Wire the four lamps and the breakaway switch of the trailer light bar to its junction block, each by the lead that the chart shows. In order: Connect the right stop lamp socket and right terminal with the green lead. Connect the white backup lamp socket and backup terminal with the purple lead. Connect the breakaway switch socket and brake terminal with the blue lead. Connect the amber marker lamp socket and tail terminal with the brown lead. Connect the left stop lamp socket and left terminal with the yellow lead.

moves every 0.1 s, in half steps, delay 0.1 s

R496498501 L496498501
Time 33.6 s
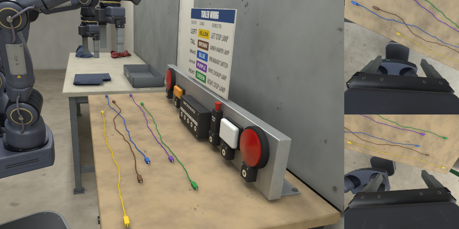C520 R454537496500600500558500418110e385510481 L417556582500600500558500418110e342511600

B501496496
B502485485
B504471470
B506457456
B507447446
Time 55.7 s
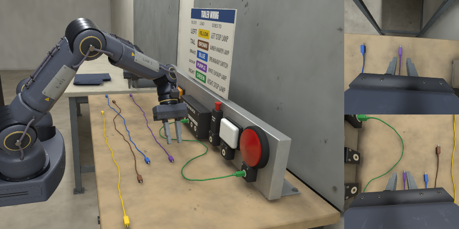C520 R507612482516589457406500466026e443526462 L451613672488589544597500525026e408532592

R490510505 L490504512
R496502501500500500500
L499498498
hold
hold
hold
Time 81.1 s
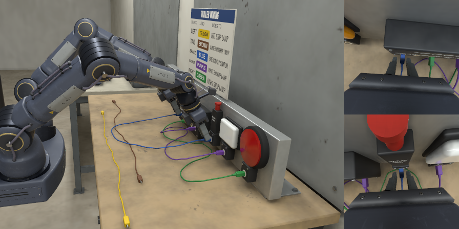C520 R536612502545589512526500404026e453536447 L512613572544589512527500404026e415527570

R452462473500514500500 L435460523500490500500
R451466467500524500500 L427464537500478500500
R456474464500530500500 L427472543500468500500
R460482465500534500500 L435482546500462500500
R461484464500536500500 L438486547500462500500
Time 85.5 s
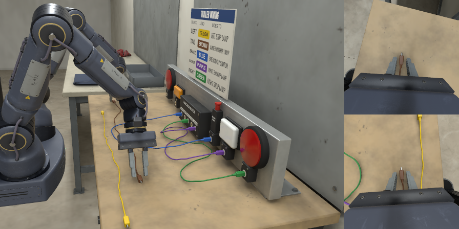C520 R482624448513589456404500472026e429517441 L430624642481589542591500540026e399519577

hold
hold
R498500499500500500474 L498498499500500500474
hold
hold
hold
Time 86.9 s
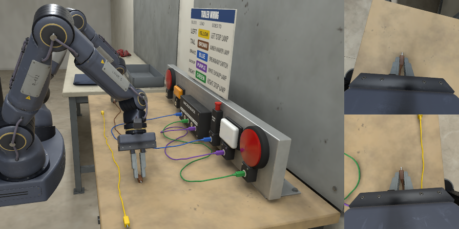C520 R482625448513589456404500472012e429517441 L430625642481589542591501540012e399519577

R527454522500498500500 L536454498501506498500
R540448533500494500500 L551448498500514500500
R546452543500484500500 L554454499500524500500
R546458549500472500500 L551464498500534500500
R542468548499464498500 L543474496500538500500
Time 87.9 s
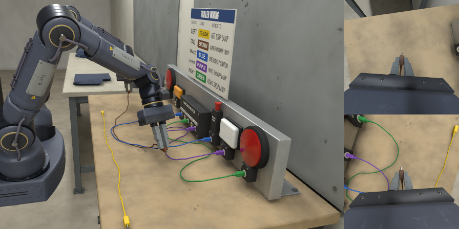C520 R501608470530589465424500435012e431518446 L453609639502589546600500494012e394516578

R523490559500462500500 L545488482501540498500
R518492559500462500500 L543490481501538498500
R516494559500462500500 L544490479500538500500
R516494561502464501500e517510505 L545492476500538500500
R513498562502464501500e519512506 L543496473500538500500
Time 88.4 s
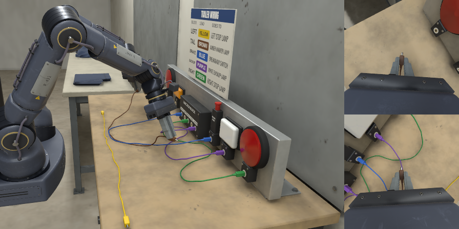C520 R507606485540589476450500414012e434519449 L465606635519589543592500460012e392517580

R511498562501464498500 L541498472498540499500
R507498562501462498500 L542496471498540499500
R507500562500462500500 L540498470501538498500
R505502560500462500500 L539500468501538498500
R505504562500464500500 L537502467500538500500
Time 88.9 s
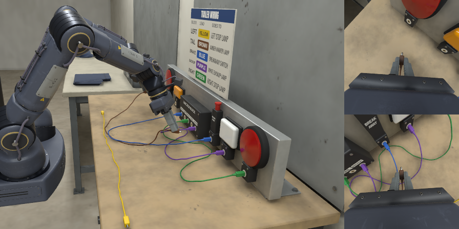C520 R510606501545589491481500402012e438522451 L477606627532589533572500431012e392518583

R502504563500462500500 L537502467500540500500
R502504563502462501500 L535504466500538500500
R501506563502464499500 L535506466500538500500
R503508568502464499500 L538508463500538500500
R505516576500472500500 L543514460500536500500
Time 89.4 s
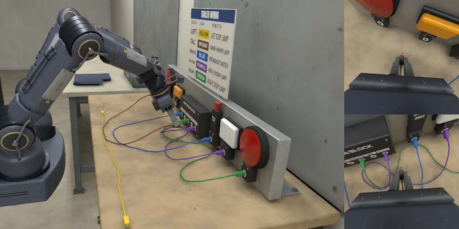C520 R511608518546589507514500401012e444526455 L486608618541589520544500410012e395521588

R509520584500480500500 L552518457499530498500
R516524575e537542552 L557526462499518498500
R523524557 L556528473500508500500
R524520532 L542522485
R518514516 L528514496
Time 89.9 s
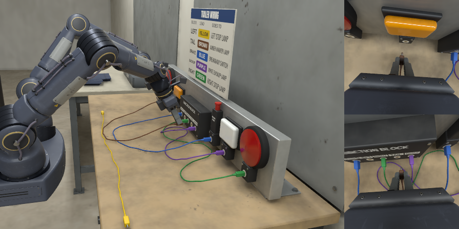C520 R516613536544589512526500404012e452535467 L500614610544589512526500403012e405528589

R507506504 L510506501
R502500501 L502500501
hold
hold
hold
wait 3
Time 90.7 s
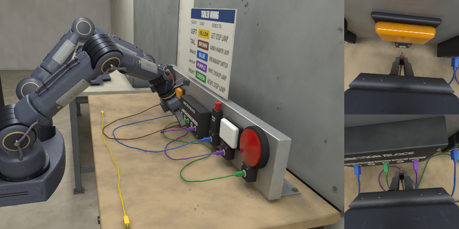C520 R518615538545589512526500404012e452536468 L503615610544589512526500404012e407529589

R499498498
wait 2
R504500501 L504498499
R510500503 L512498501
R513500504 L516498503
R514498502 L513498504
R512498503 L512498503
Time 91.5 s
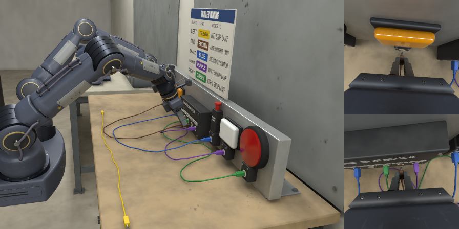C520 R520615539545589512526500404012e454538469 L506615611544589512527500404012e409531589

R513498504 L512498503
R513498504 L513498504
R518498503 L518498503
R522498504 L522498504
R524498505 L524500505
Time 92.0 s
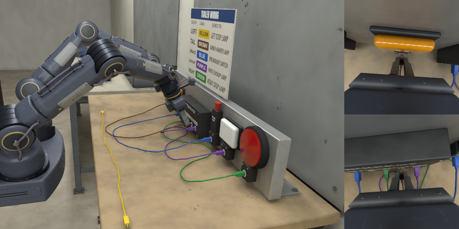C520 R523615539543589511526500404012e455541471 L508615612543590512526500404012e412534590

R524500505 L524500505
hold
hold
R504498499 L504498501
R495496496 L494498498
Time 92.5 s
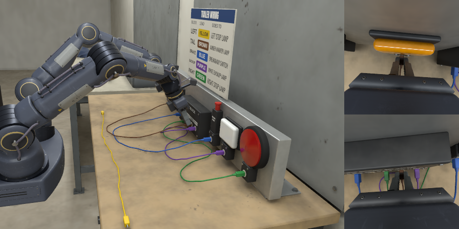C520 R524615540543589512526500404012e456541471 L509615612543589512526500404012e413534590

R493496496 L492498498
hold
hold
hold
hold
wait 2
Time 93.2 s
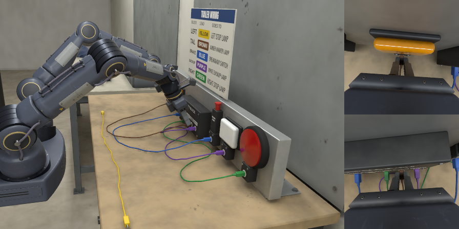C520 R524615540545589512526500404012e455540470 L509615612545589512526500404012e411533590

R497496497 L496498499
R499496498500500500514 L498498499500500500514
hold
hold
hold
hold
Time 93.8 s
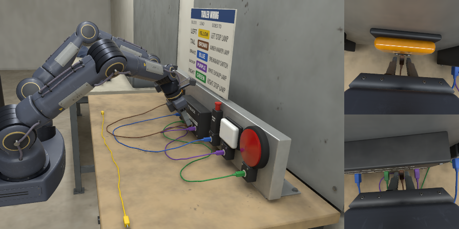C520 R524615539545589513526500404026e455540470 L509615612545589512526500404026e411533590

L501498498
R497496497 L497496497
R486488492 L487488494
R474476482 L474476490500498500500
R464464460 L456466487500494500500
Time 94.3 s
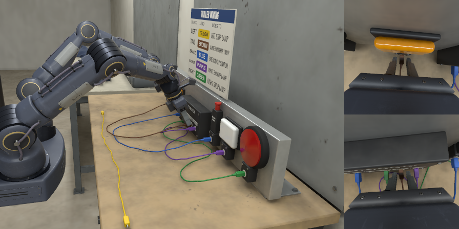C520 R522613539545589512526500404026e453537468 L507614611545589512526500404026e409531589

R458462438500504500500 L442460485500488500500
R454464414500514500500 L436464483500478500500
R456472402499524502500e455454439 L440474485500470500500
R460480395499532502500e454460443 L441482487500466500500
R464486394499538502500e454464451 L441484487500464500500
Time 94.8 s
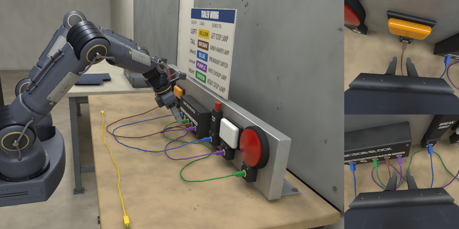C520 R511605520546589507515500401026e441524453 L493606608542588520543499410026e397520582

R466490396500540500500e454468459 L441486487499464502500
R468492395500540500500e455472462 L441490487499464502500
R467494390500540500500e455476462 L439492487500462500500
R469496393499540502500 L439494487500464500500e473484480
R469498393498540501500 L439496487499464502500e474486482
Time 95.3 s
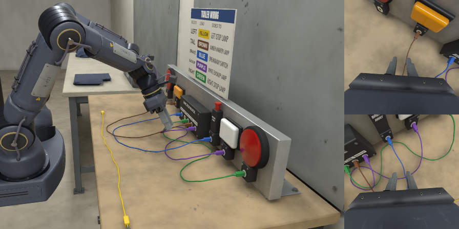C520 R503603492546588492480501402026e429517442 L478604605534589532570499429026e389514574

R471500394498540499500 L439498487499464502500e478488483
R471500394500540500500 L440500485502464501500e478488483
R469502393500540500500 L437502486502464501500
R469504393499540502500 L437502486500462500500
R470504395499540502500 L439502487498462499500
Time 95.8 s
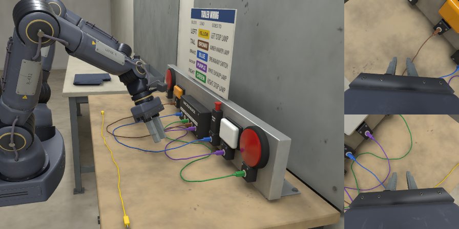C520 R495604465540589476447501415026e418514435 L462604602521588541589500454026e382511571

R472506396500540500500 L440506485500464500500
R472508396498538499500 L440508485499464502500
R470508395498538499500 L440508485499464502500
R471510398500540500500 L439510487500466500500
R470512395500540500500 L438512484500464500500
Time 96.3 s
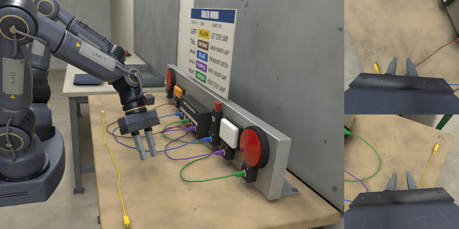C520 R487606438528589463421500439026e410513430 L447606598507589546599500486026e378509569

R469514397500538500500 L440514485500464500500
R469516397500536500500 L442516485500466500500
R469520399500534500500 L442518485500468500500
R473520413500522500500 L444520486499474502500
R479520429498512499500 L448524487499482502500
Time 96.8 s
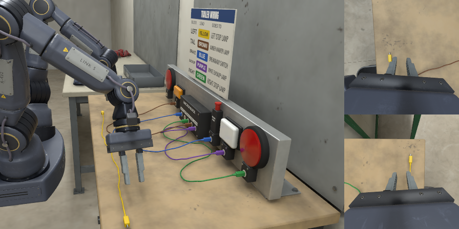C520 R480611411515589457405501467026e408513428 L432610594493589546599500516026e375509569

R485516450 L460522488500490500500
R489512468 L473516492
R492506483500500500500 L487508496
hold
hold
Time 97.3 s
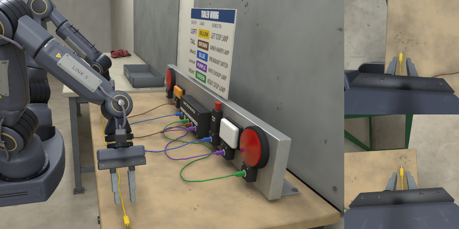C520 R477614402514589456405500470026e408513427 L425614592490589545598500522026e374508569

hold
hold
L496500501
R498498501
R497498503
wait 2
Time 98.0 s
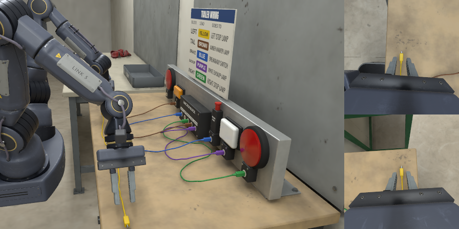C520 R477614402514589456404500470026e408513427 L424614592490589545598500522026e373508569

R498498499 L498500501
hold
R499506496500502500500 L496508507
R500516492 L495516511500498500500
R502528492500504500500 L497526512500496500500
R502534494500506500500 L497532510498496499500
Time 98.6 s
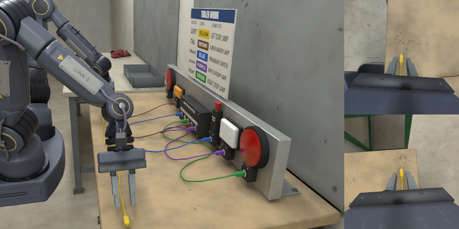C520 R477617401513589456404500472026e411514427 L424617594489589545597500523026e376509568

R501532496 L496534507498496499500
R499526498 L497528503
R496520501 L498522501
R498514501 L498514499
L498506501
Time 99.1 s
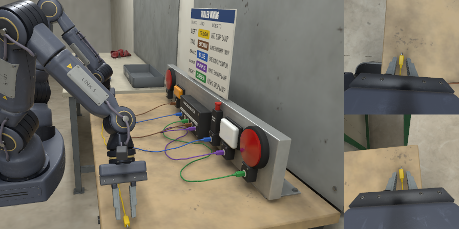C520 R478624400512589456404500474026e416515427 L424624595488589544597500525026e383510566

L498502501
R498498499
R498498499500500500474 L498500499500500500474
hold
hold
hold
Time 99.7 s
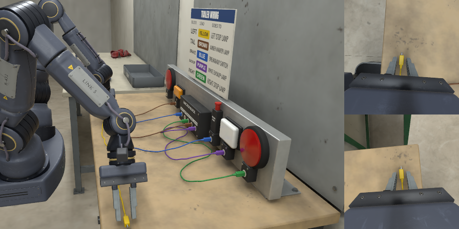C520 R478625400512589456404500474020e416516427 L424625595488589544597500525025e384510566

hold
hold
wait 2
R502484507 L503486503
R510470517 L509474505
R520452537 L522460511500502500500
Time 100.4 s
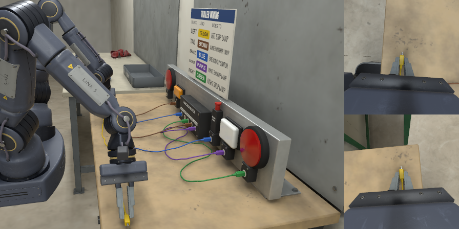C520 R479622402512589456403500474012e415515428 L425622596488589544597500525012e382510567

R527446556500498500500 L532452518500506500500
R535444575500490500500 L539452524502518501500
R537452588500480500500 L540460526502528499500
R534462591500470500500 L538468526501532498500
R530472590500464500500 L537474523500532500500
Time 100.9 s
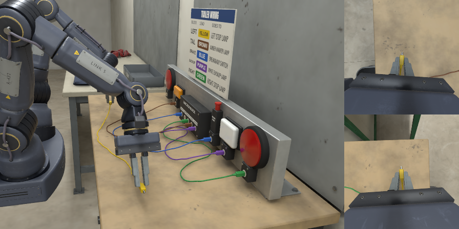C520 R488609421518589457408500462012e414514430 L435612601497589546600500508012e377509570

R526478591501462498500 L536478525500534500500
R523482592501460498500 L536480527500534500500
R521484594500460500500 L536482527501534498500
R519486593500460500500 L536484527501534498500
R517490592500462500500 L535486529500534500500
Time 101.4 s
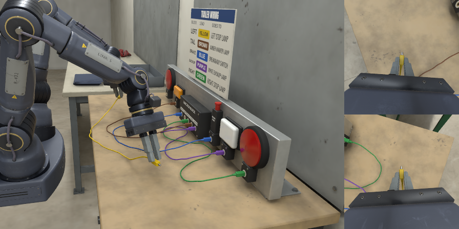C520 R494605444531589466427500432012e416513433 L445607608511589545597500477012e375510573

R516492596500460500500 L535486531500534500500
R514492594500462500500 L533488530500532500500
R511494593502462501500e524508511 L533490530501534498500
R509494596502462499500 L535492531501534498500
R508498594501462498500 L534492533500534500500
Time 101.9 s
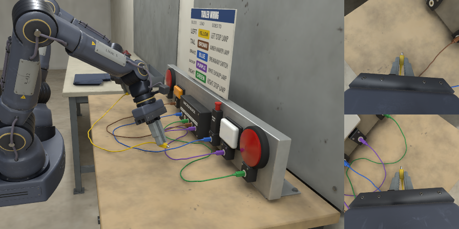C520 R499603469541589479455500411012e421515437 L455604616524589540586500449012e376511576

R507498596500460500500 L532494532500534500500
R506500595500460500500 L530496532500534500500
R504500599500460500500 L530498532501534498500
R503502597500462500500 L530498532501534498500
R503502597502462501500 L530500534500534500500
